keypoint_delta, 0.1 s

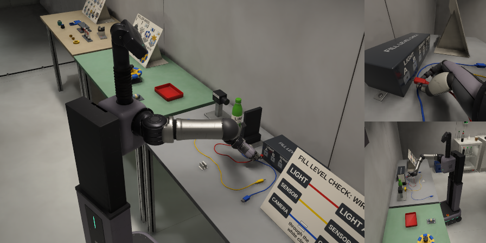R 375 1132 1466, 68 67 30, 40 0 -92, 3, tips 13 29 103, 13 52 105, 5 38 53, -9 36 47. Base. Camera 1176, 0 54 84, 100 -1 0

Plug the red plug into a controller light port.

R503500501502500496498500504t501507498i501493498m500499501r500499500 B500500500
